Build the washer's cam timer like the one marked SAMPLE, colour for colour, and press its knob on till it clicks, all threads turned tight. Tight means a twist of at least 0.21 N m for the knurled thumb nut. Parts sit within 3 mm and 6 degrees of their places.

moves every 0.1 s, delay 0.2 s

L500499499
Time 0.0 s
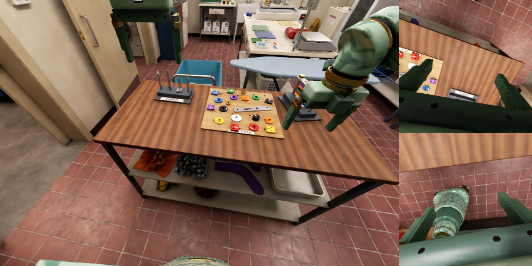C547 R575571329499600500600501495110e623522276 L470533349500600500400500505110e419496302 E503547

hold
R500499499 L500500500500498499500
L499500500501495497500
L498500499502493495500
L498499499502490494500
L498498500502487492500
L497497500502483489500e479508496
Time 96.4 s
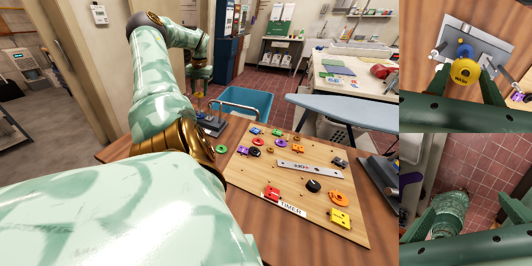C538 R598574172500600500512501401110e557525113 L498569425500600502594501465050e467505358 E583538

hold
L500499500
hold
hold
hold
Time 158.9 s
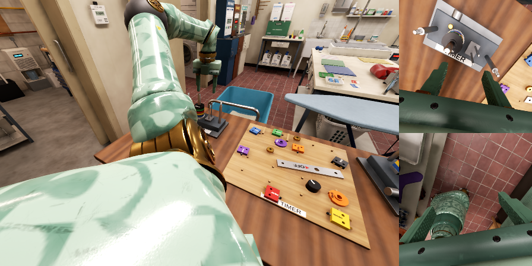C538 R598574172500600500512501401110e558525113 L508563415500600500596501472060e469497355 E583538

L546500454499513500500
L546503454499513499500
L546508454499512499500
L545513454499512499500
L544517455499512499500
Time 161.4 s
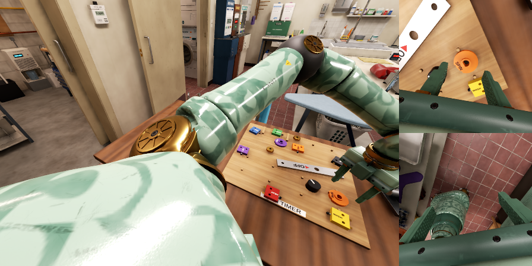C538 R598573172500600501512501401110e557525113 L610599314499600500529500404060e548514337 E583538

L500500500500501500500
L499503500501505500500
L499508499501509499500
L499517499500509499500
L500525500500507500500e504518502
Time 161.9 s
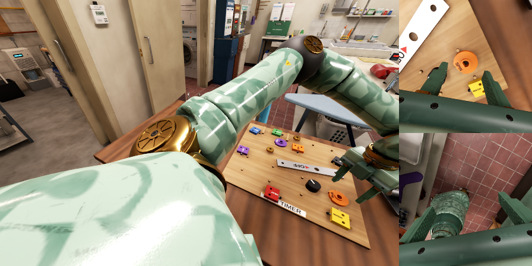C538 R598573172500600501512501401110e557525113 L610600315500600500527500404060e549514337 E583538

L500524500
L499516500
L499507500500500499500
L499503500500500499486
hold
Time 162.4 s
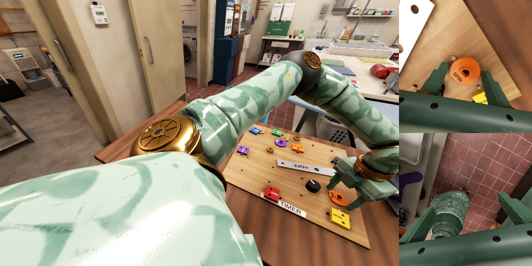C538 R598574172499600501512501401110e557525113 L610610314500600500517500401060e551520338 E583538

hold
hold
L500498500
L500490500
L497479502500499500500
L486469512499495502500
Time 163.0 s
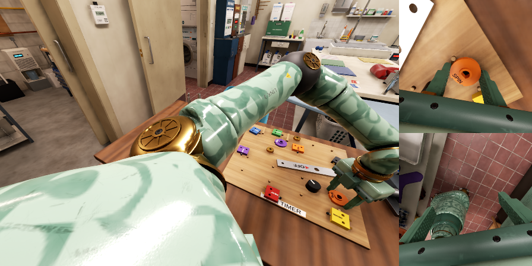C538 R598574172499600501512501401110e557525113 L610610314501600500517500401050e551521338 E583538

L473465524498490504500
L462469534498486508500e466485528
L455475540497483511500e466490527
L453479542497482512500e464491525
L453479542498482512500e463492522
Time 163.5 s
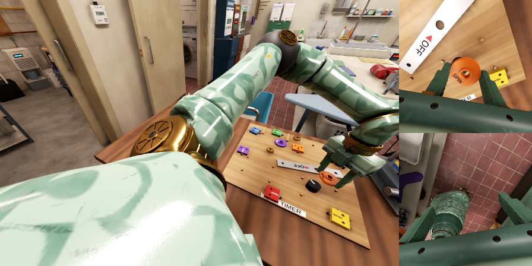C538 R598574172499600501512501401110e558525113 L599595325494600498532500405050e540512346 E583538

L453478542500483510500e462495521
L453479542501483508500e459495519
L454479543502483506500e455497518
L454479543503482505500
L455479543504482504500
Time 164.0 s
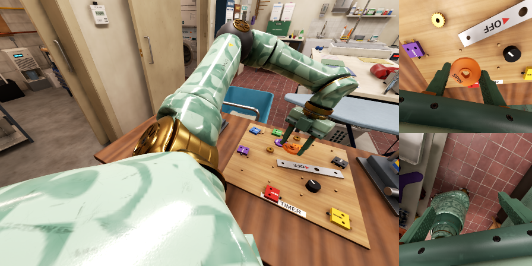C538 R598573172499600501512501401110e557525113 L575584347480598491560505420050e519508358 E583538

L455480543505483503500
L456480542505483503500
L456479542504483503500
L455480543504483503500
L455481544505483503500
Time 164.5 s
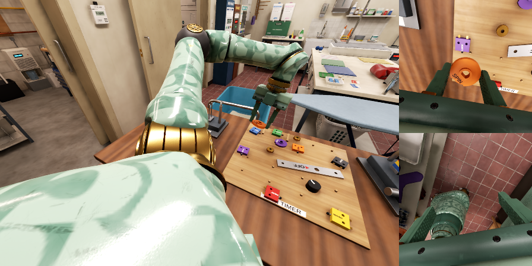C538 R598574172499600501512501401110e558525113 L552573369480597491582512443050e494511365 E583538

L454484546505483503500
L454488547505482502500
L454494547506482499500
L454498547507482497500
L454500548507482494500
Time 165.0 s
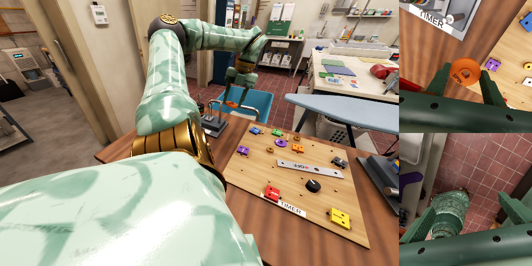C538 R598574172499600501512501401110e557525113 L529566393480598491595517472050e478506362 E583538

L455501548507482492500
L456502547507483490500e477512498
L459502545506483490500
L467501535504487493500
L477500524503491498500
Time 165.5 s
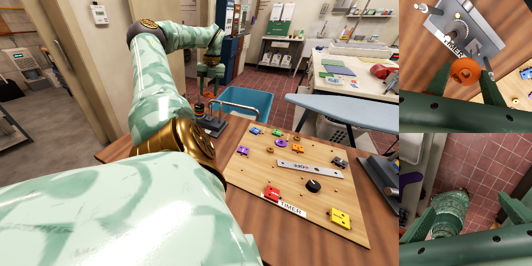C538 R598574172499600501512501401110e557525113 L506566416497600498600504505050e466508360 E583538

L488500512502495500500
L495499504
hold
L499499500
hold
